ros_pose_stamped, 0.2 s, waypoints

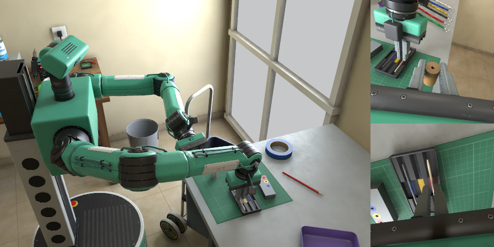R 641 -428 30, 0 10 -99, -100 -7 0, 7. L 527 -350 126, 29 -88 -37, -95 -31 -1, 24. Camera 292 -1234 960, 15 80 -58, 98 -20 -2
right_pose: {position: {x: 0.6409, y: -0.4280, z: 0.0297}, orientation: {x: -0.731, y: 0.680, z: 0.035, w: 0.036}}
right_gripper: {position: 0.0073}
left_pose: {position: {x: 0.5272, y: -0.3503, z: 0.1258}, orientation: {x: 0.669, y: -0.488, z: 0.454, w: 0.327}}
left_gripper: {position: 0.0238}

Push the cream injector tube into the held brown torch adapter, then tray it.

right_pose: {position: {x: 0.6406, y: -0.4286, z: 0.0246}, orientation: {x: -0.731, y: 0.680, z: 0.035, w: 0.035}}
right_gripper: {position: 0.0087}
left_pose: {position: {x: 0.5272, y: -0.3496, z: 0.1257}, orientation: {x: 0.669, y: -0.488, z: 0.454, w: 0.327}}
left_gripper: {position: 0.0000}
